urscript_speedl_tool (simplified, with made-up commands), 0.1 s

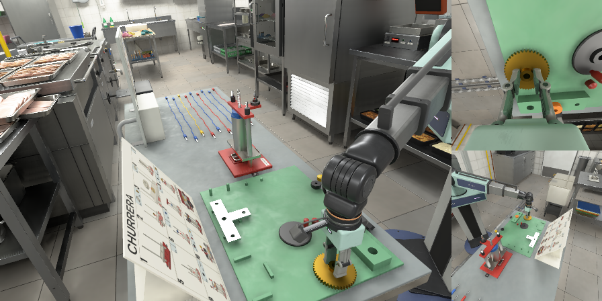R 190 532 405, -1 100 0, -26 0 97, 25. Base. Camera 568, -5 49 87, 100 9 0

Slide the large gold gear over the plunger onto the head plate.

speedl(in_tool([0.001, 0.004, -0.173, 0.00, 0.00, 0.00]), a=5)
rq_move(255)
set_base([0.000, 0.000, 0.00])
